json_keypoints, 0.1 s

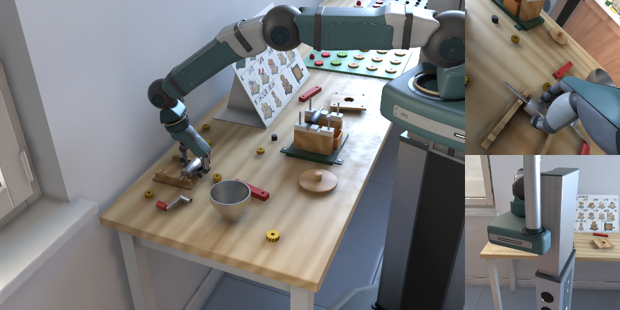R 350 -524 31, 5 -32 -95, -34 89 -31, 24, tips 15 27 124, 21 66 125, 4 66 125. Base. Camera 1077 449 849, -56 -62 -54, -72 69 -5
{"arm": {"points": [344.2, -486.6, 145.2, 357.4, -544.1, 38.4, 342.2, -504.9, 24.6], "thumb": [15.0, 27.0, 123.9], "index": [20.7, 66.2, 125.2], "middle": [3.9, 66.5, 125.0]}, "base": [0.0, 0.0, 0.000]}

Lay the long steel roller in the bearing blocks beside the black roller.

{"arm": {"points": [344.3, -486.6, 145.8, 355.1, -537.6, 36.7, 345.0, -511.4, 27.4], "thumb": [16.2, 43.1, 119.5], "index": [20.1, 54.6, 122.0], "middle": [4.1, 60.0, 123.0]}}
